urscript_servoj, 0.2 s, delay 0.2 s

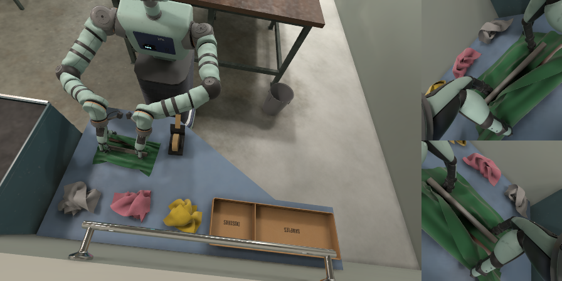R joints 73 41 -44 92 79 -107 94, 626 -117 21, -17 7 -98, 98 -8 -18, 75, tips 13 -4 105, 18 81 107, 4 86 105. L joints 102 40 -83 84 88 -77 92, 631 32 22, -17 -4 -98, -98 6 17, 75, tips 12 3 105, 18 -83 106, 3 -85 105. Torso joints 119. Base. Camera 961 297 875, -44 5 -90, -12 99 11
servoj([1.2826, 0.7099, -0.7640, 1.6095, 1.3792, -1.8745, 1.6370]) # right
rq_move(17) # right
set_thumb([0.013, -0.004, 0.105]) # right
set_index([0.018, 0.081, 0.107]) # right
set_middle([0.004, 0.086, 0.105]) # right
servoj([1.7736, 0.7000, -1.4563, 1.4657, 1.5379, -1.3399, 1.6121]) # left
rq_move(19) # left
set_thumb([0.012, 0.003, 0.105]) # left
set_index([0.018, -0.083, 0.106]) # left
set_middle([0.003, -0.085, 0.105]) # left
set_torso([0.119])
set_base([0.000, 0.000, 0.0000])

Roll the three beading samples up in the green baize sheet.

servoj([1.2831, 0.7134, -0.7642, 1.6106, 1.4220, -1.8957, 1.6482]) # right
rq_move(40) # right
set_thumb([0.013, 0.002, 0.105]) # right
set_index([0.018, 0.088, 0.105]) # right
set_middle([0.003, 0.078, 0.105]) # right
servoj([1.7766, 0.7000, -1.4550, 1.4658, 1.5691, -1.3549, 1.6075]) # left
rq_move(44) # left
set_thumb([0.012, -0.001, 0.105]) # left
set_index([0.018, -0.079, 0.106]) # left
set_middle([0.003, -0.080, 0.105]) # left
